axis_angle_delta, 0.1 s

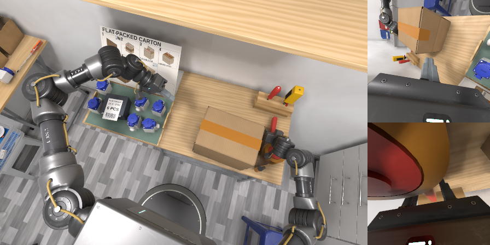R 691 -314 22, 58 7 -81, -11 99 0, 50. L 558 187 266, 2 -76 -65, -2 65 -76, 0. Base. Camera 226 -11 1046, 31 13 -94, 40 -91 1

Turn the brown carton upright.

right position: 0.0 0.0 0.8
left position: 0.0 0.0 0.0; gripper: 0.0
base: 0.0 0.0 0.0
